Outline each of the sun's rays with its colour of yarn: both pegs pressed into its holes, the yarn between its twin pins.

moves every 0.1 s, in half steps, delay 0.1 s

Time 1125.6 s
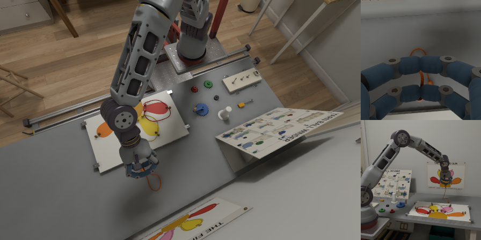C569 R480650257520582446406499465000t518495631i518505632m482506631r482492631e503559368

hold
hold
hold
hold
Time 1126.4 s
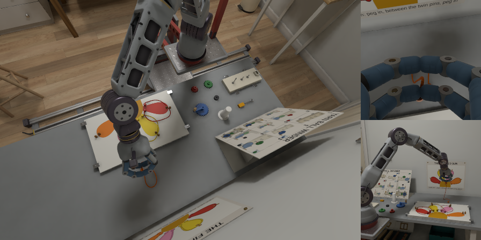C569 R479643257516578440404499473000t518495631i518505632m482506631r482492631e505555372

R484386508476540496500
R485386509477534498500
R484390512479526498500
R484388512485518500500
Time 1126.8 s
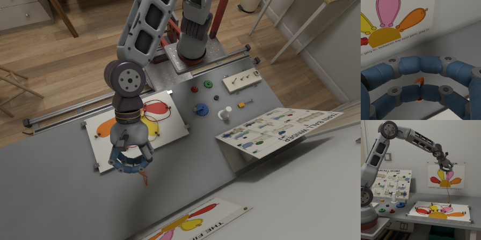C569 R475619258501567426400500499000t518495631i518505632m482506631r482492631e511546385

R482386517489510501500
R476384524493504499500
R469386534493500499500
R466400540494500501500
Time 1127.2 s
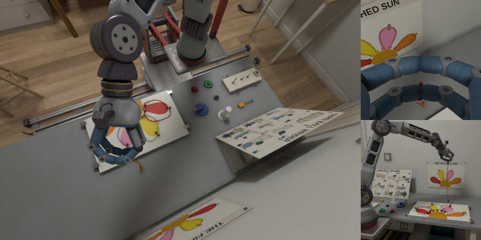C569 R471596262496561421400500505000t518495631i518505632m482506631r482492631e515542395

R462420546494500501500
R458454552494500501500
R453482559494500501500
R447500566494500501500
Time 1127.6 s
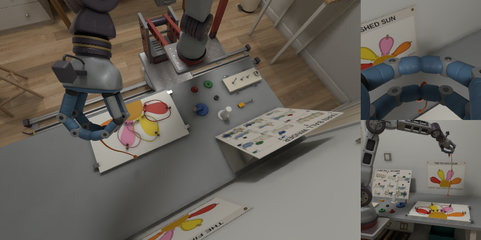C569 R463582272496558418400500505000t518495631i518505632m482506631r482492631e516539403

R442504571494500501500
R442506566496500500500
R445508556496500500500
R449516541496500500500
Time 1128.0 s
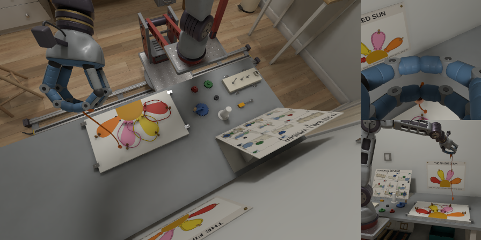C569 R451583286496554416400500505000t518495631i518505632m482506631r482492631e516538410

R454522530496500500500
R461536511496500502500
R466544498496500502500
R474546477496500500500
